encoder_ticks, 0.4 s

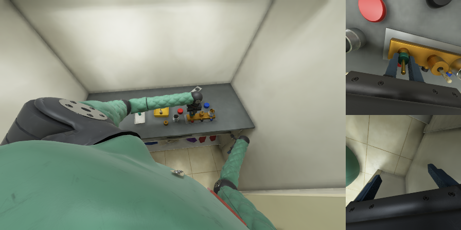R joints 17 -8 15 56 -12 -71 -80, 732 -233 577, 0 0 -100, 95 -30 0, 110. L joints 29 39 -51 102 45 -91 87, 674 219 872, 1 1 -100, 65 -76 0, 23. Torso joints 931. Base. Head 34 55. Camera 122 43 1678, 46 31 -83, 56 -83 0
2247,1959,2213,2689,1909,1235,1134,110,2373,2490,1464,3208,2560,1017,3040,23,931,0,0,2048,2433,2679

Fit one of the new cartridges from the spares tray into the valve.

2245,1958,2213,2692,1910,1234,1133,110,2373,2490,1465,3211,2561,1016,3042,54,931,0,0,2048,2433,2678
